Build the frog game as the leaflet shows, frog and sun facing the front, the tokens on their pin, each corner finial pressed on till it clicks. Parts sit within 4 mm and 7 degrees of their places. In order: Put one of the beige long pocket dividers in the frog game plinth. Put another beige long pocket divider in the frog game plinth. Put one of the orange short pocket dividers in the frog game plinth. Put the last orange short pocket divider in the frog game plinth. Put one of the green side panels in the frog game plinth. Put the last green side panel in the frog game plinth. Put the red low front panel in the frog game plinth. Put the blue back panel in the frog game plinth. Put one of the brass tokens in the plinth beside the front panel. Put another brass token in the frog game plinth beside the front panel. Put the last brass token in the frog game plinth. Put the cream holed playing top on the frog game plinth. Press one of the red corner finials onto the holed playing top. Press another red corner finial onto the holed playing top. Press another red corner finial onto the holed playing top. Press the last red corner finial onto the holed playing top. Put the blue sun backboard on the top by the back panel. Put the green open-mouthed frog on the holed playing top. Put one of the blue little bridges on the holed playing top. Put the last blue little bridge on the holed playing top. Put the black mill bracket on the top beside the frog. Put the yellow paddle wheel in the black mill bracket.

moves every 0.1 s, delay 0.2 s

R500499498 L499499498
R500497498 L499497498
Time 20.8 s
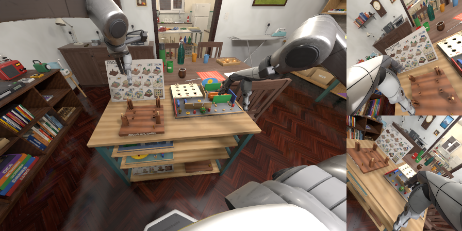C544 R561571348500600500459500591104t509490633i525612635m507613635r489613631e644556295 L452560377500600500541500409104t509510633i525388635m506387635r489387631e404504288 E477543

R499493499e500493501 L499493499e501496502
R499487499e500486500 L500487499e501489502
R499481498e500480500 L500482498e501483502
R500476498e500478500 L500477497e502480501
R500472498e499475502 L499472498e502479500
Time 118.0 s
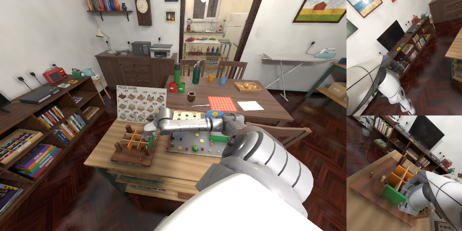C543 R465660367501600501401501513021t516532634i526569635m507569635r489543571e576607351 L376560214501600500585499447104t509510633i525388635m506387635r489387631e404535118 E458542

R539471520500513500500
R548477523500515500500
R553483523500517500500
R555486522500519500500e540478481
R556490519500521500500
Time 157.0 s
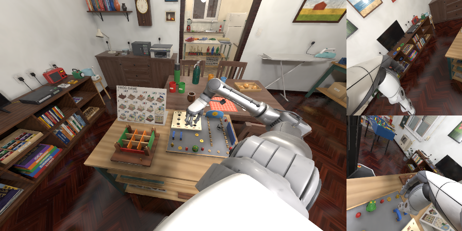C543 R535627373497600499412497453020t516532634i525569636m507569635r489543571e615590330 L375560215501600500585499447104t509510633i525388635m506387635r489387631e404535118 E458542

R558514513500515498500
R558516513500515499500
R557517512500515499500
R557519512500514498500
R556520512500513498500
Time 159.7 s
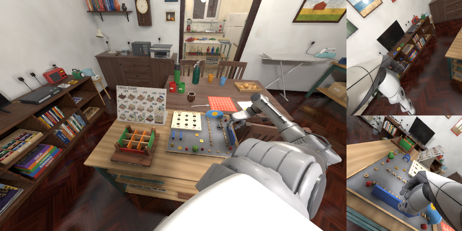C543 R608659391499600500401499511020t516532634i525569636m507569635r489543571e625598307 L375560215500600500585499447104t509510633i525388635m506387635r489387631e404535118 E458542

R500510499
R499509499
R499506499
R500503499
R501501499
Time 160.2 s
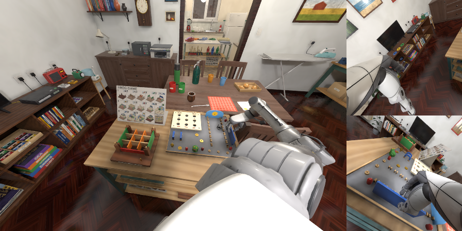C543 R608665391499600500401499511020t516532634i525569636m507569635r489543571e623601308 L375560215500600500585499447104t509510633i525388635m506387635r489387631e404535118 E458542

hold
R500499499
hold
Rt500502500i500497499m500498500
Rt501505500i500493499m500495500
Ri500494500
Rt501505500i500496500m500495500
Rt501504500i500495500m500495500
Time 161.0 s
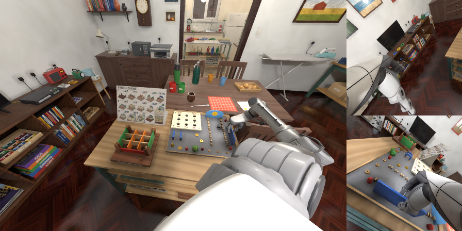C543 R608665391499600500401499511016t516534634i525566635m507566635r489543571e623601308 L375560215500600500585499447104t509510633i525388635m506387635r489387631e404535118 E458542

Rt501504500i500495500m500495500
Rt501504500i500495500m500495500
Rt500499500i500499500m500495500
Rt501505498i499497499m500498499
Rt501512496i499495498m499497497r500500497
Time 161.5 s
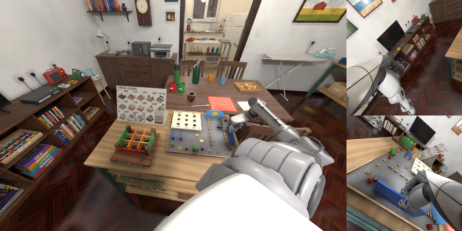C543 R608665391499600500401499511004t517539635i526559636m507559636r489543571e623601308 L375560215500600500585499447104t509510633i525388635m506387635r489387631e404535118 E458542

Rt502517494i499493497m499496496
Rt501515495r500500497
Rt501514495m500494497r500500497
Rt501514495r500500497
Rt501514495r500500497
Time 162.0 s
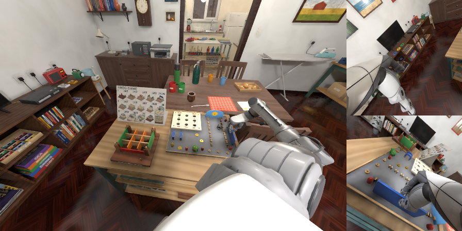C543 R608665391499600500401499511001t517541634i526558635m506559635r489543568e623601308 L375560215500600500585499447104t509510633i525388635m506387635r489387631e404535118 E458542

Rr499498500
hold
hold
Rr500499501
hold
Rr500499501
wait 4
R500495499
R500491499
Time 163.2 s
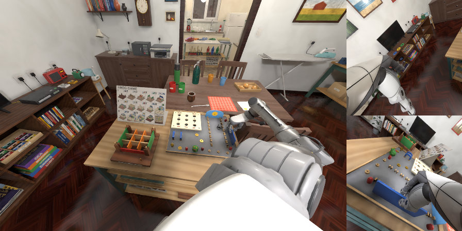C543 R608665391499600500401499511001t517541634i526558635m507559635r488540567e623601308 L375560215500600500585499447104t509510633i525388635m506387635r489387631e404535118 E458542

R500486499
R500483499
R500485499
R500490499
hold
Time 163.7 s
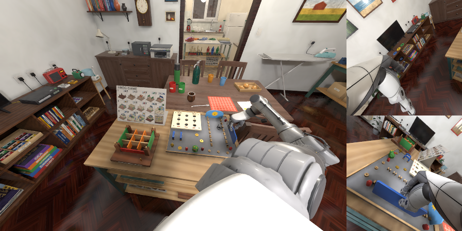C543 R608659391500600500401500511001t517541634i526558635m507559635r488540567e624599307 L375560215500600500585499447104t509510633i525388635m506387635r489387631e403535118 E458542

hold
hold
R496490499500501500500
R491481499
R483476500500503500500
R474476500500506500500
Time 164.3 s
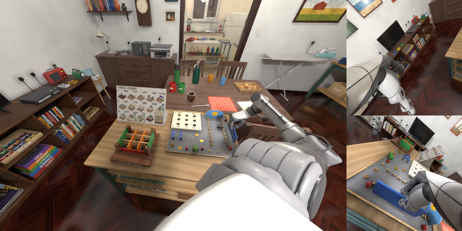C543 R607657391499600500401499512001t517541634i526558635m507559635r488540567e625597306 L375560215500600500585499447104t509510633i525388635m506387635r489387631e403535118 E458542

R466478500500508500500
R461480501500509501500e503498494
R460482501500510501500
R460485501499511501500
R461487500499511501500
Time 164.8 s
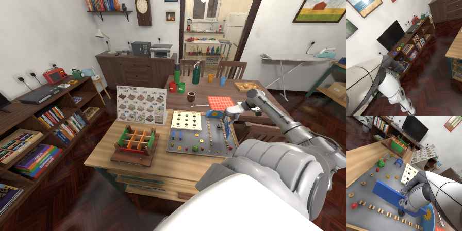C543 R592645391500600500403500523001t517541634i526558635m507559635r488540567e628595304 L375560215500600500585499447104t509510633i525388635m506387635r489387631e404535118 E458542

R462489500500510501500
R463490500501510501500
R464491500500510502500
R465492500500510502500
R467492501500510501500
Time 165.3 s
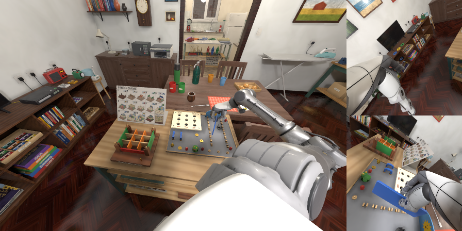C543 R571638392499600499409500542001t517541634i526558635m507559635r488540567e627596304 L375560215500600500585499447104t509510633i525388635m506387635r489387631e404535118 E458542

R467492500500511501500
R467493500500511501500
R466494500501511500500
R467494500501511500500
R467494499500511501500
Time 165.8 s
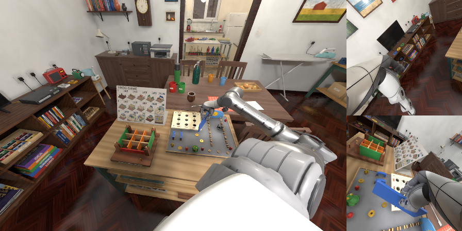C543 R552635392497600498419499559001t517541634i526558635m507559635r488540567e624599309 L375560215500600500585499447104t509510633i525388635m506387635r489387631e404535118 E458542

R466495499500511501500
R465495500500511501500e478517518
R463495500500512501500
R461495499500513501500
R459495499500514501500
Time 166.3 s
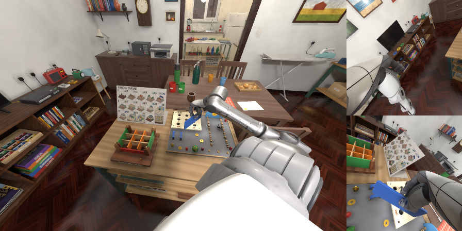C543 R533632392497600499434499575001t517541634i526558635m507559635r488540567e615606318 L375560215500600500585499447104t509510633i525388635m506387635r489387631e404535118 E458542

R456495499500514501500
R453495500500515501500
R449496500500517501500
R445497499501517501500
R442498499501517500500
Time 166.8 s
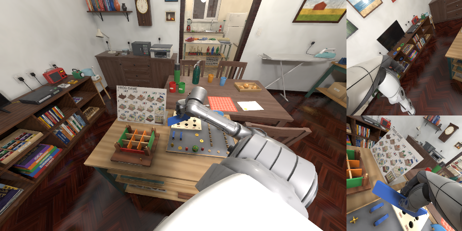C543 R510630392495600499457499590001t517541634i526558635m507559635r488540567e595616331 L376560215500600500585499447104t509510633i525388635m506387635r489387631e404535118 E458542

R442499499500517500500
R442500498500517501500
R443501498500516501500
R447503498501513501500
R452505499501511501500
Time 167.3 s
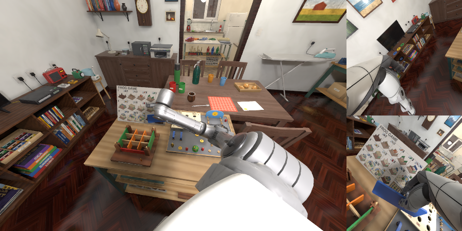C543 R479630392494600501489498599001t517541634i526558635m507559635r488540567e559623343 L376560214500600500585499447104t509510633i525388635m506387635r489387631e404535118 E458542

R458507499500510501500
R464508499500508500500
R470510499501506500500
R476511499501505501500
R483512499500503501500
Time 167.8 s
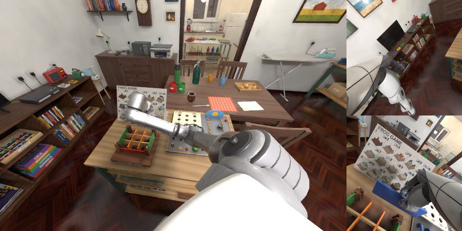C543 R455632391493600503509498600001t517541634i526558635m507559635r488540567e530624344 L376560214500600500585499447104t509510633i525388635m506387635r489387631e405535118 E458542

R489511500500502501500
R496509500
R500507500e501501501
hold
hold
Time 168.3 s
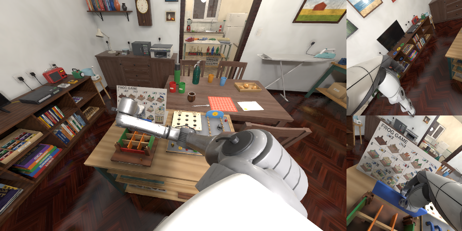C543 R444639391493600503516498599001t517541634i526558635m507559635r488540567e522624341 L376560214500600500585499447104t509510633i525388635m506387635r489387631e405535118 E458542

hold
hold
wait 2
R503500500
hold
hold
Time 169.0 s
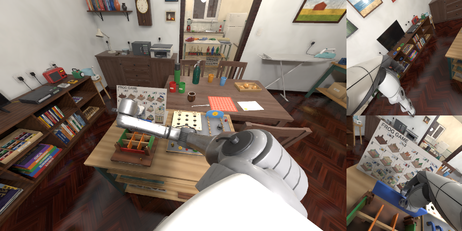C543 R444640391493600504516498599001t517541634i526558635m507559635r488540567e522624342 L376560214501600500585499447104t509510633i525388635m506387635r489387631e405535118 E458542

hold
R502502499501500500500
R502505499502500500500
R502507499
R502507499
R503506499500500500500
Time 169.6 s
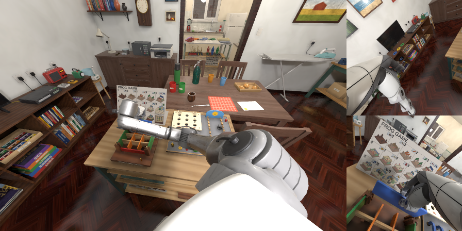C543 R444641391493600505516496599001t517541634i526558635m507559635r488540567e523625341 L376560214501600500585499447104t509510633i525388635m506387635r489387631e405535118 E458542

R504504500
R503504500500500498500
R501506500500500497500
R499508500499500497500
R499508500499500497500
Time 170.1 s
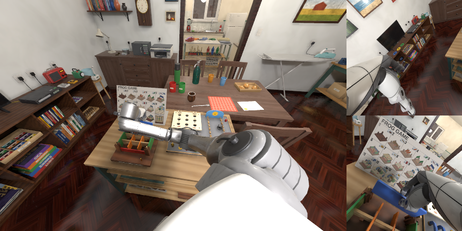C543 R445645391494600505516496599001t517541634i526558635m507559635r488540567e524626340 L376560214501600500585499447104t509510633i525388635m506387635r489387631e405535118 E458542

R501505500
R502501500500500499500
hold
hold
R501509500
